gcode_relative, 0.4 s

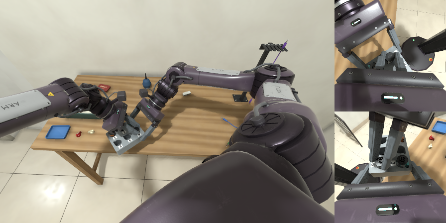R 452 -197 917, 4 80 -60, 100 -8 -4, 100. L 435 -187 948, -42 -42 -80, -73 69 2, 24. Camera 113 -55 1452, 47 -43 -77, -68 -74 0

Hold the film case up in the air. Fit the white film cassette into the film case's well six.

T1 G91 G1 X0.0 Y0.0 Z0.0 A0.0 B0.0 C0.0 S89.6
T2 G91 G1 X-0.4 Y0.0 Z-1.0 A0.0 B0.0 C0.0 S38.6
